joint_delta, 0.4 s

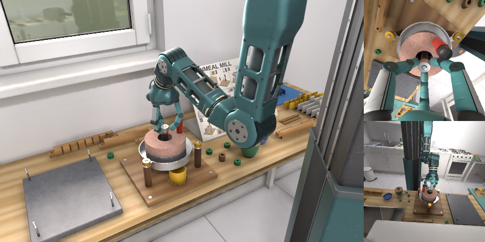R joints 36 -3 119 -8 -77 -168, 342 -211 165, 0 0 -100, -66 76 0, 29, tips 0 -22 152, 20 11 153, -20 11 152. Torso joints 819. Base. Camera 140 552 633, 16 -85 -50, -98 -18 -2

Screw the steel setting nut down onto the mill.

R499502498499500500481t500507498i491495496m509495496 B500500500
